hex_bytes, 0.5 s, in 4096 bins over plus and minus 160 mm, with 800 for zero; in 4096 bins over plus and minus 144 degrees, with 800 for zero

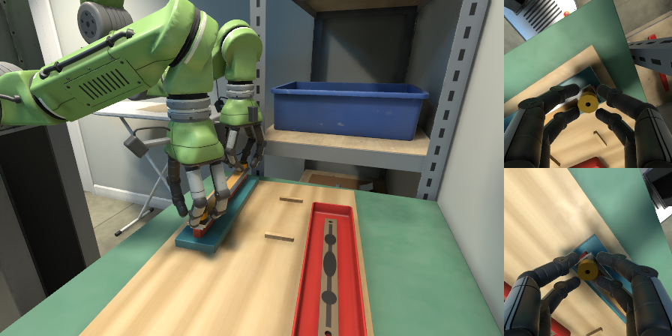R -87 225 387, 0 100 0, -61 0 80, 22, tips 18 -19 147, 18 19 147, -18 19 146, -18 -19 146. L -25 226 608, 0 100 0, 76 0 65, 21, tips 18 19 147, 18 -19 147, -18 -19 147, -18 19 147. Base. Camera 297, 0 37 93, 100 1 0

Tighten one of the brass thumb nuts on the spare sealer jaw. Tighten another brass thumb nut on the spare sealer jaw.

7FE8048017FE8004BED488008008008008008008008008008008008008008037F87FE8014A0D3F800800800800800800800800800800800800800800800
